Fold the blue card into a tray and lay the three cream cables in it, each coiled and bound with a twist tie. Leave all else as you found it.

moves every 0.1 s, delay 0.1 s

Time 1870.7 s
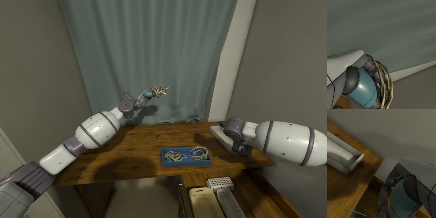C523 R614630372500600500599500516000t524548633i528565635m509554587e655560277 L499545422597474500500500400007t522455652i530427654m506428654e383595308 E500524

hold
Rm500500499
hold
hold
hold
Rt500501499
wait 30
R500512500t500501499i500500499m500500501
R500523499t500497500i499504500m500500503
R500530499t500493500i499510500m500501504
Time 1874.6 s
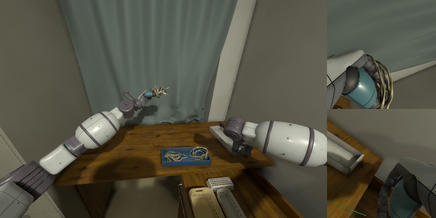C523 R614631372500600500599500516000t524548633i528565635m509554585e655560277 L499545422597474500500500400007t522455652i530427654m506428654e383595308 E500524

R500528501t500492501i498511501m500502504
R500528500m500500503
R500528500t500498500m500500503
R500528500i500501500e497507503
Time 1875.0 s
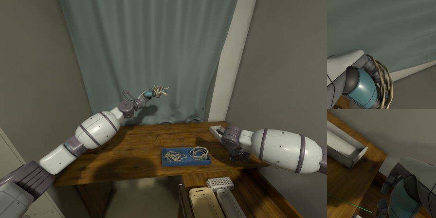C523 R614644372500600499599500516005t524541634i526576636m509556590e654565278 L499545422597474500500500400007t522455652i530427654m506428654e383595308 E500524

R500529500m500500502e496507504
R500528500m500499501e496509504
R500527499e496510503
R500517499
